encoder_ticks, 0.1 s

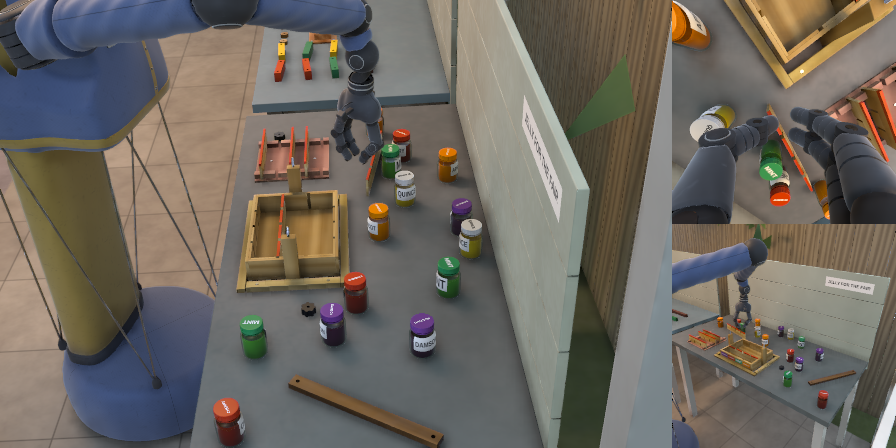R joints 109 17 -120 102 -62 18 16, 716 5 120, -10 4 -99, -91 39 11, 13, tips 0 -19 177, 15 17 178, -15 17 178. Torso joints 694. Base. Camera 1214 -1734 1185, -25 78 -58, 96 27 -6
3283,2245,686,3205,1347,2258,2234,13,0,-19,177,15,17,178,-15,17,178,694,0,0,2048

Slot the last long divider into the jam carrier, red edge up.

3290,2214,663,3182,1364,2269,2132,14,0,-19,177,15,17,178,-15,17,178,693,0,0,2048
